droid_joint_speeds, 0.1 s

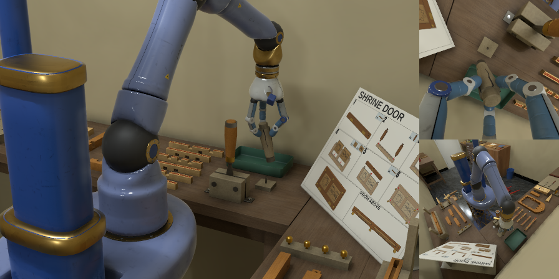R joints -1 30 -12 93 7 58 -106, 544 -73 148, 0 0 -100, -4 100 0, 25, tips 0 -21 146, 16 10 146, -18 11 146. Torso joints 466. Base. Camera -808 -655 723, 81 45 -38, 49 -87 1

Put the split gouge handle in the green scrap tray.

[-0.72, 0.31, -0.35, -0.36, -0.56, 0.10, 0.78, 0.93, 0.000, -0.020, 0.010, 0.019, 0.011, 0.020, -0.020, 0.010, 0.020, -0.001, 0.000, 0.000, 0.00]
